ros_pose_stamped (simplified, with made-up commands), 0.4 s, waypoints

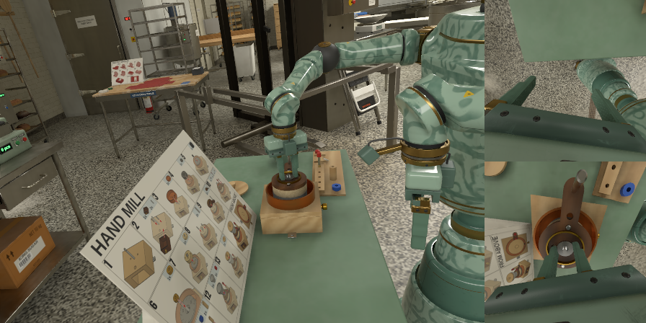R 527 -40 147, 0 0 -100, -97 -24 0, 29. L 335 331 219, 0 0 -100, -39 -92 0, 108. Base. Camera 582 825 598, 8 -91 -41, -99 -2 -14
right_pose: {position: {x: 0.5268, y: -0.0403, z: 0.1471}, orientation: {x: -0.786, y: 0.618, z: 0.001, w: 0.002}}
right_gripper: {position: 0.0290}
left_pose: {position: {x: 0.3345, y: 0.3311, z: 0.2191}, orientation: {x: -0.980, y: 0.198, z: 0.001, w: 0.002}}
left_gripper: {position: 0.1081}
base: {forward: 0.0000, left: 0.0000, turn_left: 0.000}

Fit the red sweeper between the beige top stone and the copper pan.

right_pose: {position: {x: 0.5266, y: -0.0400, z: 0.1472}, orientation: {x: -0.786, y: 0.618, z: 0.002, w: 0.003}}
right_gripper: {position: 0.0390}
left_pose: {position: {x: 0.3344, y: 0.3312, z: 0.2191}, orientation: {x: -0.980, y: 0.198, z: 0.001, w: 0.002}}
base: {forward: -0.0002, left: 0.0003, turn_left: 0.000}
